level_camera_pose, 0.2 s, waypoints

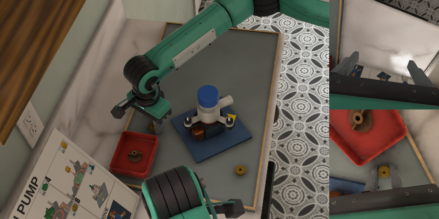R -129 955 700, 0 100 -1, -77 1 63, 24. L -46 770 287, 0 100 0, -11 0 -99, 110. Base. Camera 980, -8 78 62, 99 10 0
R468739425500600499423501563024 L488692322500600500489500401110 B500500500

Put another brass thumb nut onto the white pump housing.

R468737425500600499422501562000 L488693322500600500489500401110
